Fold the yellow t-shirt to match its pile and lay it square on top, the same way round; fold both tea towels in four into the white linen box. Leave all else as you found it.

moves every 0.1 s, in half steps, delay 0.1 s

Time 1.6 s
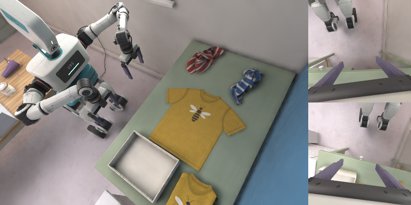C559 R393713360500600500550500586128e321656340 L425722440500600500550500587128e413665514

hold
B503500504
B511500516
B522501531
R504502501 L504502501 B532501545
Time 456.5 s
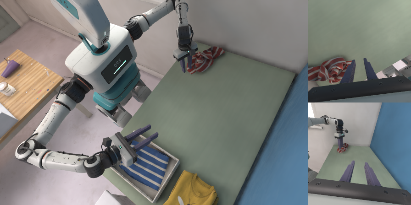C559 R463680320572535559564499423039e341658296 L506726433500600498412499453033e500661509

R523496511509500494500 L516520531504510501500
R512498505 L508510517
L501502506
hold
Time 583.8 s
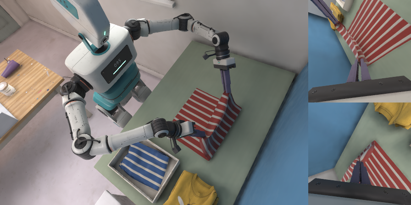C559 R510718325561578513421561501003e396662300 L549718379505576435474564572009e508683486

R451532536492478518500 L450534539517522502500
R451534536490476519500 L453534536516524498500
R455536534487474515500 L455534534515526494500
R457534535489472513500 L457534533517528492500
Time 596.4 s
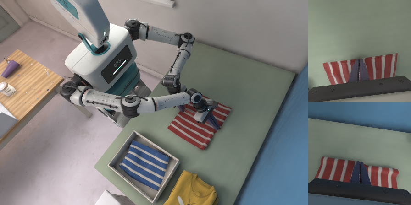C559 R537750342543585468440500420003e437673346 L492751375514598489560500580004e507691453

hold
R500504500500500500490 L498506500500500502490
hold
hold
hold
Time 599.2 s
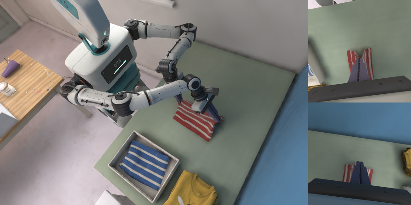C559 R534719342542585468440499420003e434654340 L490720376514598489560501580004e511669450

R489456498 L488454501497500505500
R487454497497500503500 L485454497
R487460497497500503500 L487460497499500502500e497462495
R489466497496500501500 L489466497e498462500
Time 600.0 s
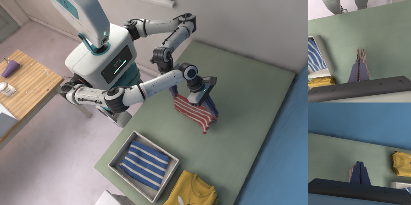C559 R530704341540584465440495420003e432646340 L485706375511598485560505580004e510659450

hold
hold
hold
hold
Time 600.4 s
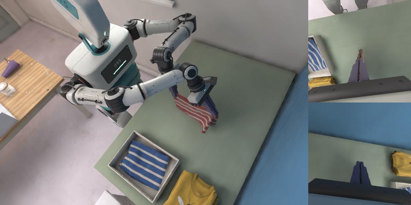C559 R530705341540584465440495420003e432646340 L485706375511598485560505580004e510659450

hold
hold
hold
hold
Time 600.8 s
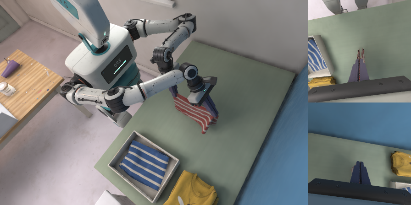C559 R530705341540584465440495420003e432646340 L485706375511598485560505580004e510659450

hold
hold
hold
hold
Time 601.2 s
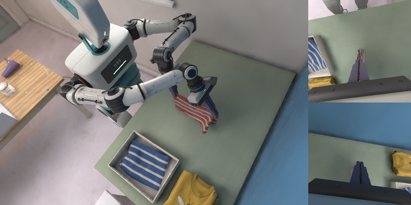C559 R530705341540584465440495420003e432646340 L485706375511598486560505580004e510659450

hold
hold
hold
hold
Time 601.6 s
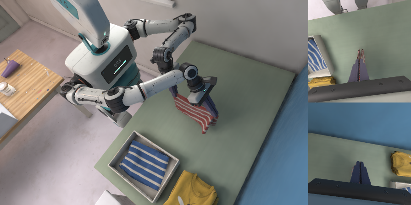C559 R530705341540584465440495420003e432646340 L485706375511598485560505580004e510659450

hold
hold
hold
hold
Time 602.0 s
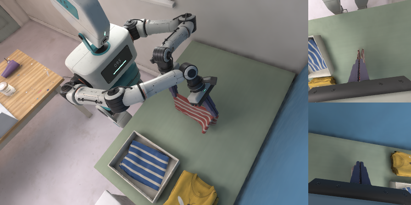C559 R530705341540584465440495420003e432646340 L485706375511598485560505580004e510659450

hold
hold
hold
hold
hold
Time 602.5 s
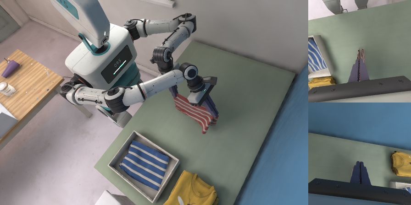C559 R530705341540584465440495420003e432646340 L485706375511598485560505580004e510659450

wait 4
R490488492499500502500 L488488495497500503500
R476476485495500503500 L474474488493500506500
R460462479491500506500 L457462477491500506500
R448454471489500507500 L445456470490500509500
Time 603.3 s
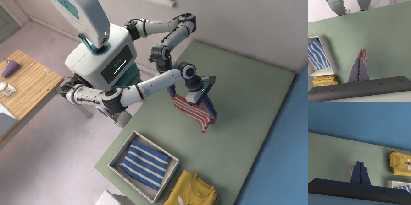C559 R525700338538584462441490420003e429642337 L480701372508598481560510579004e509657448

R443456467490500509500 L441456467488500511500
R440464463490500509500 L442462465486500512500
R442474463490500509500 L442472463486500512500
R441482461488500511500 L439482461486500512500
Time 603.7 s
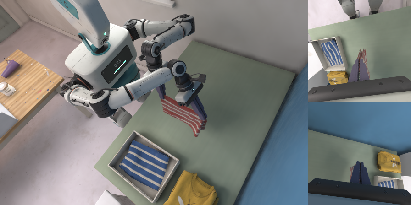C559 R512692331534583455442481421003e421635329 L467693364501596472559522578004e507655441

R438488457488502511500 L438488457486500512500
R438492455488502509500 L438492457484500512500
R437494453488500509500 L438494455484500512500
R435494452488500511500 L437494453484500512500
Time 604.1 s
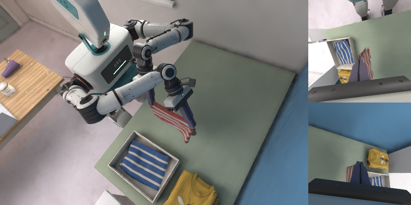C559 R499689321528580448443470423003e413631322 L454691354493592462556535575004e504656433

R436494450486500512500 L437494451484500512500
R436496448486500512500e459484477 L438496449484500512500e482506469
R438498447488502511500 L440498449484500512500
R440498449488502509500 L440498449484500512500
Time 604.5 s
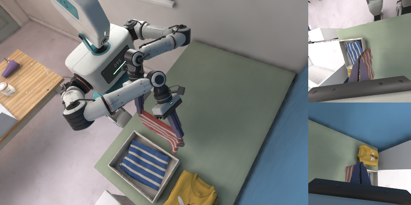C559 R485688310522577440446459427003e404628316 L440690343486586452552548570004e500657426

R440500447488500509500 L442500448484500512500
R442504446488500509500 L442502448484500512500
R444508446488500509500 L444506446484502512500
R445508443488500509500 L446510445484502510500
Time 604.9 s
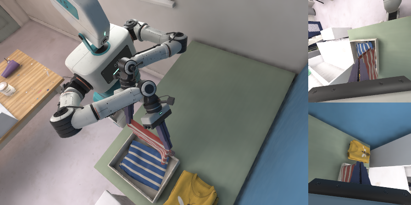C559 R472689298517573433449449431003e394628310 L427690331478579443548560564004e494661418

R446510445488500509500 L448512445484500510500
R448514447490500509500e463502484 L448514447484500512500e475524473
R452520448490502509500 L452520448484500512500
R455524449490502509500 L457524449486500510500
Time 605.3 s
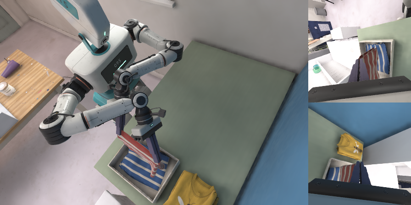C559 R461692286513568428452440436003e385629305 L416693319472570434543570557004e489667411

R457534451490500509500 L459534450488500509500
R462538454491500506500 L462540454488500509500
R471536464493500504500 L471538464487500507500
R480528476495500503500 L480530476491500506500
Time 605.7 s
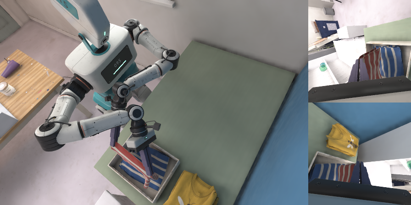C559 R452700276509564423455434440003e380634301 L407701309468562429538577550004e483676407

R491516488 L491516488
R499504496
hold
hold
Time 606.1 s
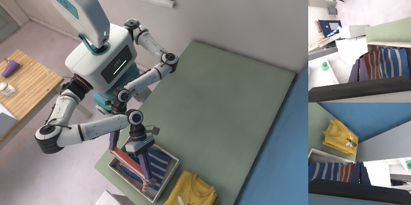C559 R451702274509563423456433440003e379635301 L406703308467561428537579549004e482678407

hold
hold
hold
hold
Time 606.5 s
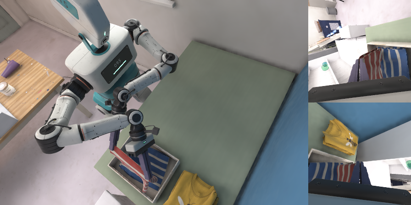C559 R451702274509563423455433440003e379635301 L406703308467561428537579549004e482678407

hold
hold
hold
hold
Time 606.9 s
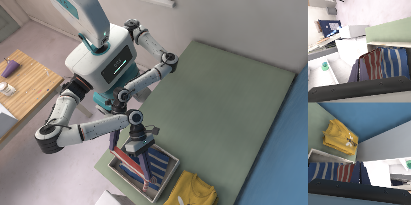C559 R451702274509563423455433440003e379635301 L406703308467561428537579549004e482678407

hold
hold
hold
hold
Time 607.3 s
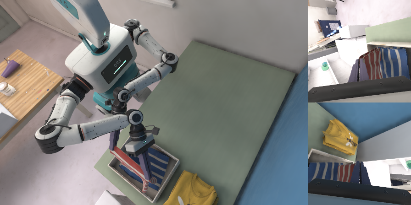C559 R451702274509563423455433440003e379635301 L406703308467561428537579549004e482678407

hold
hold
hold
hold
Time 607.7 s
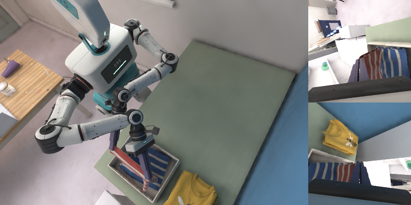C559 R451702274509563423455433440003e379635301 L406703308467561428537579549004e482678407

hold
hold
hold
hold
